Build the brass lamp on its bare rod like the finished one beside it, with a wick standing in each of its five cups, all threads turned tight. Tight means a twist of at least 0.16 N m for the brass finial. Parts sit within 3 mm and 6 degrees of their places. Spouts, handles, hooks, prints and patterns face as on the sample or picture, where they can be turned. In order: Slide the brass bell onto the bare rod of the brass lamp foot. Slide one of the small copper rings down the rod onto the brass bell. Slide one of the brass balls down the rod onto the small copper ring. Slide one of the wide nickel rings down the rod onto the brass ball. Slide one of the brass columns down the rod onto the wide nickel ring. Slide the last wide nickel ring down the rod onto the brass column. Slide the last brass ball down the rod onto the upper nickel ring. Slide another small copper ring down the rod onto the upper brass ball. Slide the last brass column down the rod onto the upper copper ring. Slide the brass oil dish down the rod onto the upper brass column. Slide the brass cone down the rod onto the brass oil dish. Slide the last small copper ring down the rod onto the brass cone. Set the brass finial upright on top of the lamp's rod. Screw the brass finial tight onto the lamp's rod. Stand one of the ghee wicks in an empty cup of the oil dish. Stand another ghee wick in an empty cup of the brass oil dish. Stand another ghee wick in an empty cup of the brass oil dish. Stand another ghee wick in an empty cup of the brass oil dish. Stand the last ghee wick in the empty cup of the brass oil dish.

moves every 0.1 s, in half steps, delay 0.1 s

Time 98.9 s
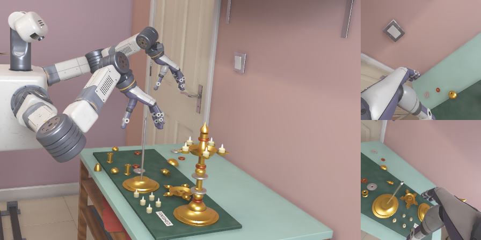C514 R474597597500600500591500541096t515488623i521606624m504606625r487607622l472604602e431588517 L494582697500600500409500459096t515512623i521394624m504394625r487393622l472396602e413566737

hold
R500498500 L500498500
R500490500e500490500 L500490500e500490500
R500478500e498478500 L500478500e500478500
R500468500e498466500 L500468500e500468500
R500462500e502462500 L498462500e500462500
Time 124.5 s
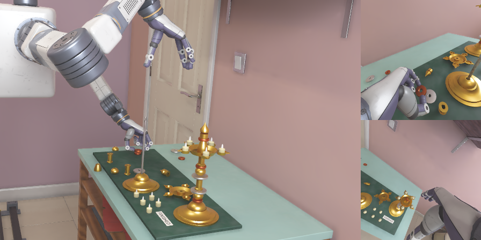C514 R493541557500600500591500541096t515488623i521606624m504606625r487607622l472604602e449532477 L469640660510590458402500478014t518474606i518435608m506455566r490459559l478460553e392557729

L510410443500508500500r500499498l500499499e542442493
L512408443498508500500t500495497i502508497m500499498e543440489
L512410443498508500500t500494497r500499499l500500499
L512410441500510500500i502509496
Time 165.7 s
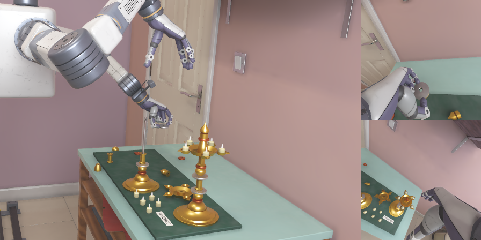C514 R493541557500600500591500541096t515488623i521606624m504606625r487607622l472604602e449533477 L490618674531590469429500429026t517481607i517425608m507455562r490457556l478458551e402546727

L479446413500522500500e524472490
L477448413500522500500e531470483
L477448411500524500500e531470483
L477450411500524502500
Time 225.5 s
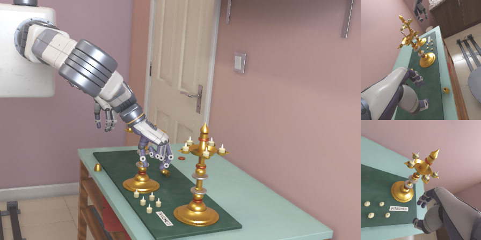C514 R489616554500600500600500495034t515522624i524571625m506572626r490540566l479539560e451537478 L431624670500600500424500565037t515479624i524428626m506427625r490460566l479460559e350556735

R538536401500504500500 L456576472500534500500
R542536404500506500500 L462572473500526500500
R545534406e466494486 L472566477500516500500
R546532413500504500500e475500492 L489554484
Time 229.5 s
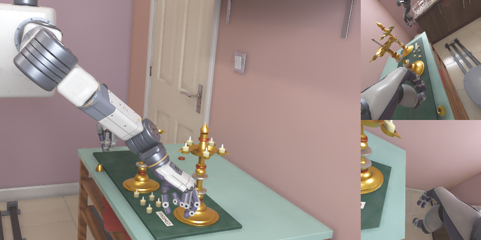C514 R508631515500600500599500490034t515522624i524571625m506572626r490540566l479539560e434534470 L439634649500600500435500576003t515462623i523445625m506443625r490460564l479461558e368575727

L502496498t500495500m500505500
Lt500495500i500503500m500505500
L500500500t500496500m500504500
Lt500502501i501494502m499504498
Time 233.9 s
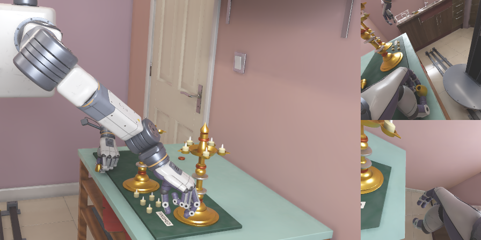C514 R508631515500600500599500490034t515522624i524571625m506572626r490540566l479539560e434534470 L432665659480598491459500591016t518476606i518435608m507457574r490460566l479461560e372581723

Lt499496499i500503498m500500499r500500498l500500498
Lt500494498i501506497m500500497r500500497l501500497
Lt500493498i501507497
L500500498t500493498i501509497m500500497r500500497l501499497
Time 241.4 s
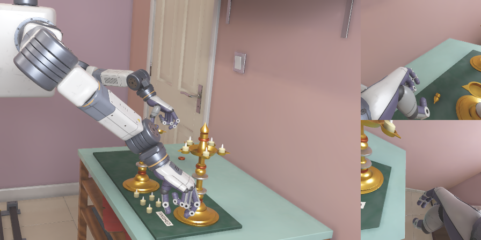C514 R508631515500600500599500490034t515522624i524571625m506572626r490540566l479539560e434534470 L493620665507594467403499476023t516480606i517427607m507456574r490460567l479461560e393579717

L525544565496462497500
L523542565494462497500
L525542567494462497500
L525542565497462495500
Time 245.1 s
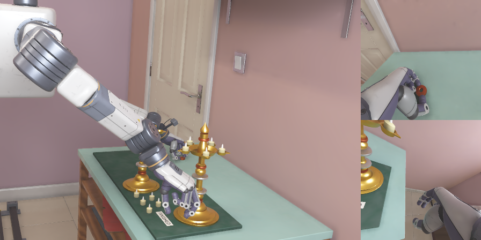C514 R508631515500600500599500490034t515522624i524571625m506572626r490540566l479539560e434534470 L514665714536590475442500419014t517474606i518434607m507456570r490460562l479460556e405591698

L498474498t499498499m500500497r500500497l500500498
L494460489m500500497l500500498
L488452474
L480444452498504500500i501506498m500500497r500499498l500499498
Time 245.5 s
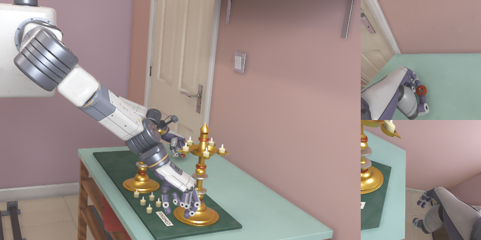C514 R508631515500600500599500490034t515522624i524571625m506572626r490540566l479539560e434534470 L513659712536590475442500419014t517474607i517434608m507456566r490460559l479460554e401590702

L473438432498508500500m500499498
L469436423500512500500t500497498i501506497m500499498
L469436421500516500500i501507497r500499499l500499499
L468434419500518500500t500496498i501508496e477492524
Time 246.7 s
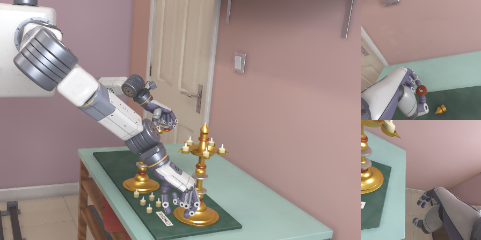C514 R508631515500600500599500490034t515522624i524571625m506572626r490540566l479539560e434534470 L494619665527590466421500439014t516474607i518434608m507455562r490457556l478458551e391588711

L468436417498518500500
L468438417500518502500
L466440415500516502500
L467442413500516500500
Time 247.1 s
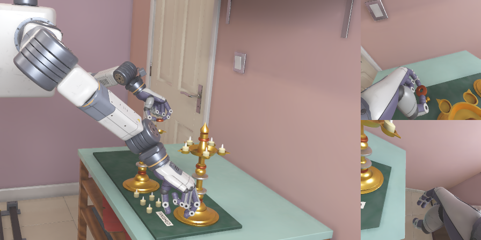C514 R508631515500600500599500490034t515522624i524571625m506572626r490540566l479539560e434534470 L487605647522590462414500450014t516474607i518434608m507455562r490457556l478458551e397588708

L468446417500514500500t501496498i501507497e550492470
L471456426i501506497e546492468
L476472439500504502500t500497498
L482492454t500497498
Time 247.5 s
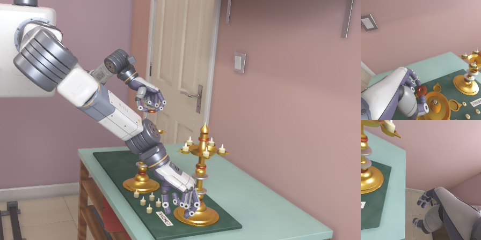C514 R508631515500600500599500490034t515522624i524571625m506572626r490540566l479539560e434534470 L480594630519590461410500457014t517474607i518434608m507455562r490457556l478458551e407586702

L487506469500502500500
L493510484
L497506493
hold
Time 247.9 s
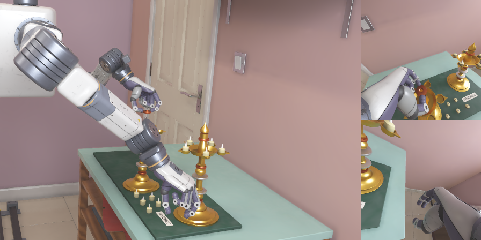C514 R508631515500600500599500490034t515522624i524571625m506572626r490540566l479539560e434534470 L477594622518590460409500459014t517474607i518434608m507455562r490457556l478458551e409588697

hold
hold
L500506502
L498510502502500502500
L498514502504500503500
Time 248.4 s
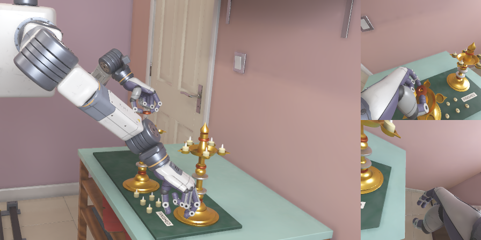C514 R508631515500600500599500490034t515522624i524571625m506572626r490540566l479539560e434534470 L477594622518590460409500459014t517474607i518434608m507455562r490457556l478458551e409588697

L500516500
L500518500
L500518500
L500520502
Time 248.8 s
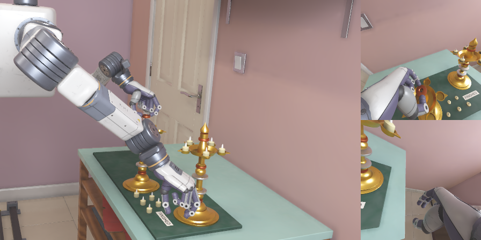C514 R508631515500600500599500490034t515522624i524571625m506572626r490540566l479539560e434534470 L477598622517591461409500459014t517474607i518434608m507455562r490457556l478458551e408589697

L500520500t500496498i500507497
L500512500
L500506500t500497498i500505498
Lt500499499i501502499
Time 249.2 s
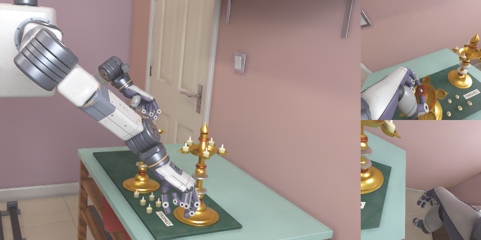C514 R508631515500600500599500490034t515522624i524571625m506572626r490540566l479539560e434534470 L476601622517591461409500459014t517474607i517434608m507455562r490457556l478458551e406591697

Lt500501500i501499500
Lt499504501i500497500
Lt499506501i499495500
Lt499508500i498492500m500501505r500502504l501502502
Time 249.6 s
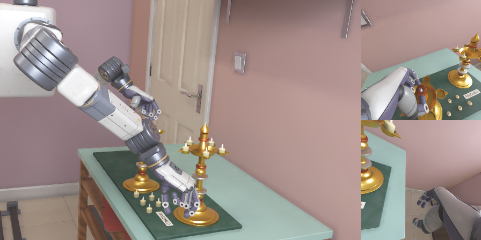C514 R508631515500600500599500490034t515522624i524571625m506572626r490540566l479539560e434534470 L476601622517591461409500459016t517475607i518433608m507455562r490457556l478458551e406591697

Lt500504499i499494500m500502507r500501503l500501503
Lm500501508r500502507l501502506
Lm500500506r500501504
Lm499500505l500500503
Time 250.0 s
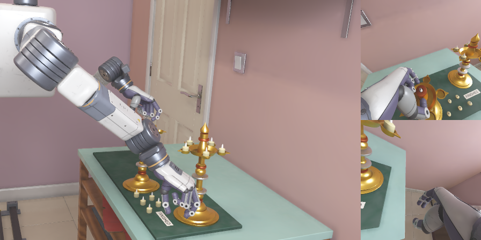C514 R508631515500600500599500490034t515522624i524571625m506572626r490540566l479539560e434534470 L476601622517591461409500459025t516481607i516426608m507457569r490458560l478460554e406591697

Lr500500502l500500502
Lr500500502l500500502
Lr500500502
Lr500500502
Lt501501504i499497505r500500501
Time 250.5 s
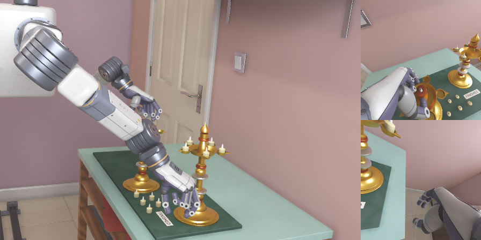C514 R508631515500600500599500490034t515522624i524571625m506572626r490540566l479539560e434534470 L476601622517591461409500459025t516481606i516425608m506457574r490459565l478461559e406591697

Lt503509513i498487514
Lt501520517i498476516
Lt498527512i500474509r500501501
Lt498521505i501484502
Lt498512500i501493499
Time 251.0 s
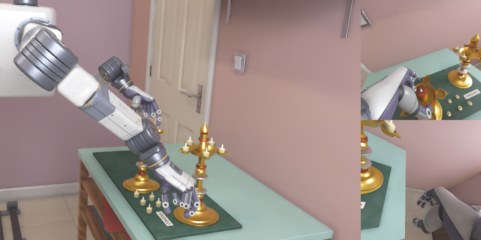C514 R508631515500600500599500490034t515522624i524571625m506572626r490540566l479539560e434534470 L476601622517591461409500459056t517499623i514401624m506457574r490459565l478461559e406591697

Lt499505499
hold
hold
L500488500t500492501i500508502
L500474502t500491501i500511502
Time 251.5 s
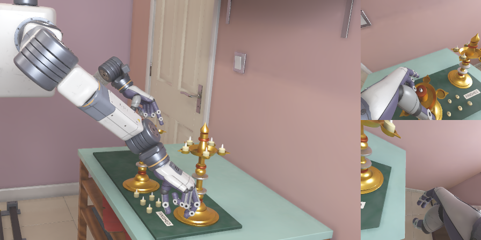C514 R508631515500600500599500490034t515522624i524571625m506572626r490540566l479539560e434534470 L476601622517591461409500459071t515512623i515394623m506457574r490460566l478461559e406591697

L501466506t500492501
L501464514t500489500i500511500e514480513
L502478537t500487500i500512500
L501496561t500488500i500511500
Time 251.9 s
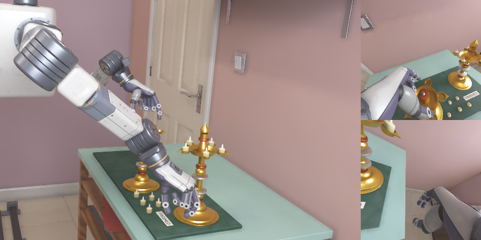C514 R508631515500600500599500490034t515522624i524571625m506572626r490540566l479539560e434534470 L476595624517591461409500459055t515501624i515407626m506457574r490460566l478461559e409588698

L504518580t500487500i500512500
L506532590t500488500i500512500
L509546585498498500500t500489500i500510500
L512556569496496497500i500505500e439500536
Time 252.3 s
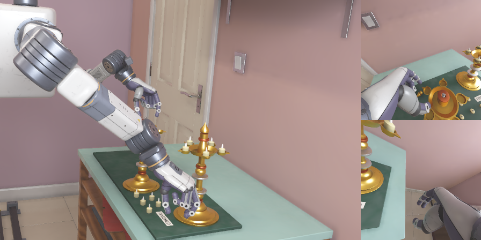C514 R508631515500600500599500490034t515522624i524571625m506572626r490540566l479539560e434534470 L477598639517591461409500459031t515485624i515422625m506457574r490460566l478461559e398586709

L512558547492490497500t500499500i500503500e448510517
L512558533487482494500t500502500e451524499
L512572522484476489500t500496499i500508499r500500499e448538485
L516586515480472486500t500498500i500501500r500499500e446548470
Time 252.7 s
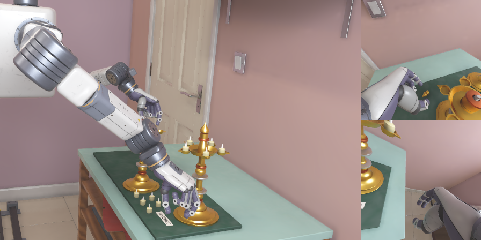C514 R508631515500600500599500490034t515522624i524571625m506572626r490540566l479539560e434534470 L480610651522588458412499452023t515480624i515427626m506457574r490460566l478461559e386589713

L517598505480470484500t500494499i500505499r500500499e449558454
L518600499482472485500t499500500i500497500r500500501
L519598497486478487500
L519586497490484490500t500502501
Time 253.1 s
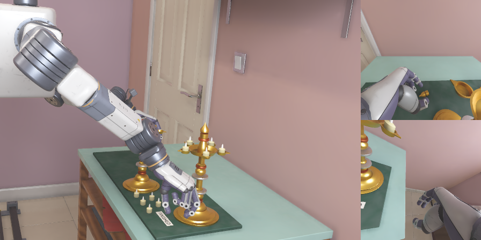C514 R508631515500600500599500490034t515522624i524571625m506572626r490540566l479539560e434534470 L484629653540578452424500435017t515476624i516431625m506457574r490460566l478461559e376600704

L516564499
L516538501
L512520502
hold
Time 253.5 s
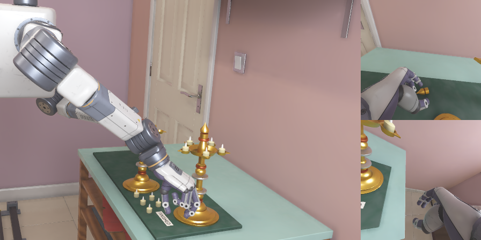C514 R508631515500600500599500490034t515522624i524571625m506572626r490540566l479539560e434534470 L488643652547574452428500430021t515478625i516428625m506457574r490460567l478461559e373606696

L500502500
hold
hold
hold
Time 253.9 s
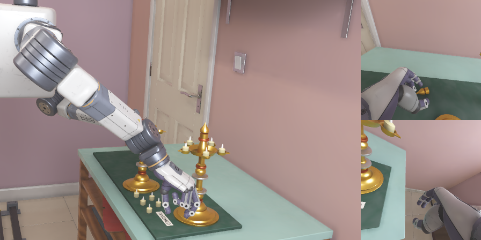C514 R508631515500600500599500490034t515522624i524571625m506572626r490540566l479539560e434534470 L489645653547574452428500430021t515478625i516428625m506457574r490460567l478461559e374606695

L508506501e508498499
L516516503500498500500e515498497
L525526507
L531536508498498500500
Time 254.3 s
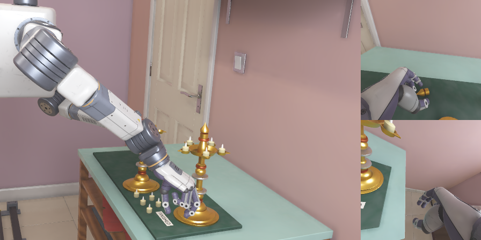C514 R508631515500600500599500490034t515522624i524571625m506572626r490540566l479539560e434534470 L491647653547574452429500430021t515478625i516428625m506457574r490460567l478461559e375606695

L525538507
L514534502
L504530503
L500526500t500493500i500504500
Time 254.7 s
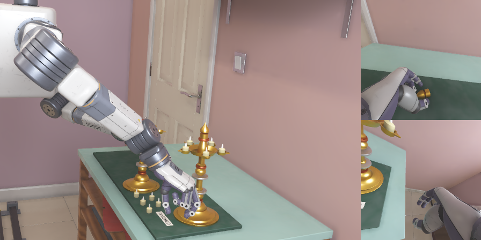C514 R508631515500600500599500490034t515522624i524571625m506572626r490540566l479539560e434534470 L496655654548574452429500429021t515478625i516428625m506457574r490460567l478461559e379607692

L498516500
L500508500
Lt500495500i500504500
Lt499495499i499504500
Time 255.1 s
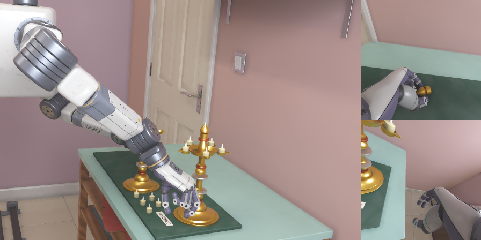C514 R508631515500600500599500490034t515522624i524571625m506572626r490540566l479539560e434534470 L496658654548574452429500429013t515472625i516432625m506457574r490460567l478461559e379608690

Lt499495499i499504500
Lt500496499i500503499r500500499
Lt502489497i502512497m500500498r500500497l501500498
Lt502481494i503519494m501500497
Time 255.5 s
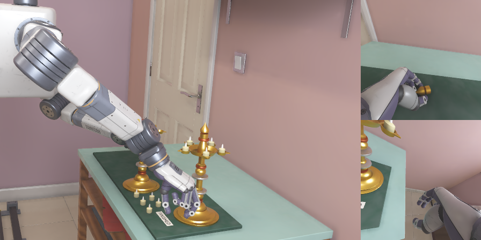C514 R508631515500600500599500490034t515522624i524571625m506572626r490540566l479539560e434534470 L496658654548574452429500429010t515469624i515433625m506457574r490460566l478461559e379608690

Lt503479493i503520493r500500497l501500497
Lt502479492i503520493m500500497r500500497
L500496500m500500497r500500497l500500498
L500486500m500500497r500500497l500500498
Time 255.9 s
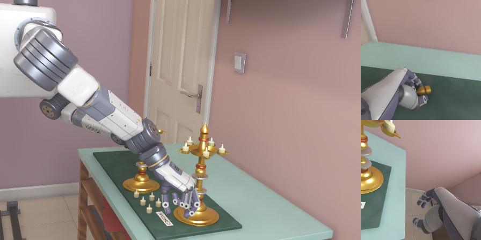C514 R508631515500600500599500490034t515522624i524571625m506572626r490540566l479539560e434534470 L496658654548574452429500429008t515468624i516435625m506457570r490460562l479460556e379608690

L498472500t503479493m500500497r500500497l500500498
L492454499502500500500t502485496i501514496m500500497l500499498e498488524
L486442500504504503500t503488497i501511497m500500497r500499497l500499498
L482438497509510508500t503485496i501514496m500500497l500499498
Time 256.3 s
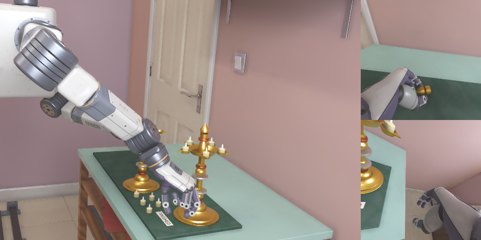C514 R508631515500600500599500490034t515522624i524571625m506572626r490540566l479539560e434534470 L494649654547575453429500430008t514469624i515435625m507457566r490460559l479460553e378606694

L478440496514518513500t503482494i502516495m500499498l500499498
L479442494518522515500t503480493i503518494m500499498r499499499
L481448495522526516500t503478492i504520493m500499499l500499499
L483452495523528516500m500499499
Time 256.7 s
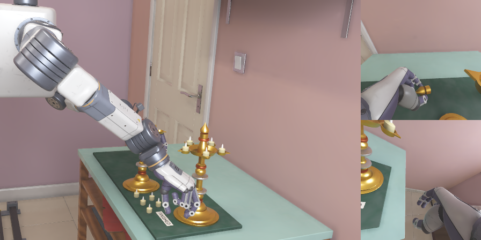C514 R508631515500600500599500490034t515522624i524571625m506572626r490540566l479539560e434534470 L489637653532584457419501441008t515468624i516435625m507456563r490459557l478458551e382598704

L483454495523528516500i503520493r500499499
L481452493524526514500e539456531
L481452495526526513500
L483452495526528513500
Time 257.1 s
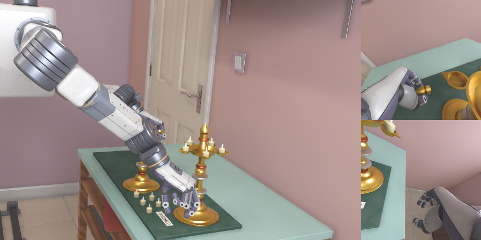C514 R508631515500600500599500490034t515522624i524571625m506572626r490540566l479539560e434534470 L484627652515594469409501458008t515468624i516435625m507455563r490458556l478458551e390589710

L483454493527528511500
L481454491527526509500
L481454491527526507500
L484454489527526507500
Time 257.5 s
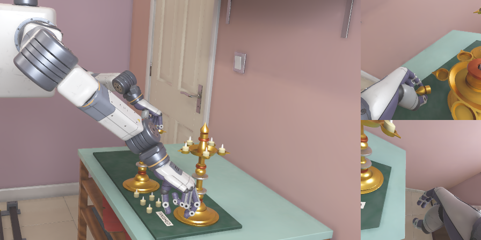C514 R508631515500600500599500490034t515522624i524571625m506572626r490540566l479539560e434534470 L480618651504599487403501477008t515468624i516435625m507455563r490458556l478458551e397582713

L484456487528526505500
L484458485528526503500
L486462485528526503500
L487462481528526501500
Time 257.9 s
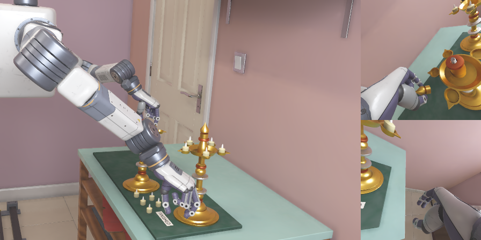C514 R508631515500600500599500490034t515522624i524571625m506572626r490540566l479539560e434534470 L476609649500600508400500497008t515468624i516435625m507455563r490458556l478458551e405576713

L489462480529526499500e542464491
L490464478529526499500
L492464474529526497500
L493466472527526495500
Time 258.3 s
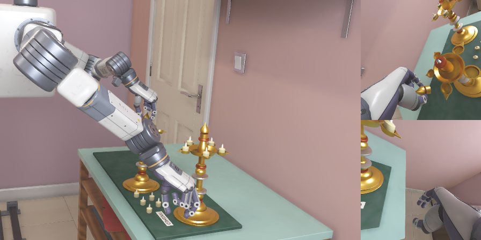C514 R508631515500600500599500490034t515522624i524571625m506572626r490540566l479539560e434534470 L474602646504596526401500514008t515468624i516435625m507455563r490458556l478458551e411570711

L495468473527526495500
L497470471528526493500
L497470469526526490500
L498472467526526490500
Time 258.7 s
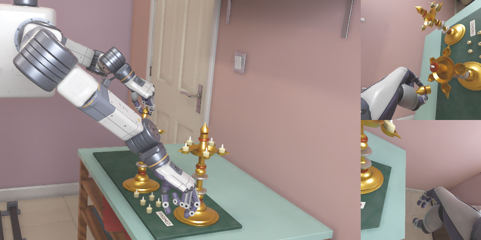C514 R508631515500600500599500490034t515522624i524571625m506572626r490540566l479539560e434534470 L474595640516589544406500533008t515468624i516435625m507455563r490458556l478458551e419564707

L500474464526526488500
L503474460524526488500
L506472456522524488500
L508474453516520489500
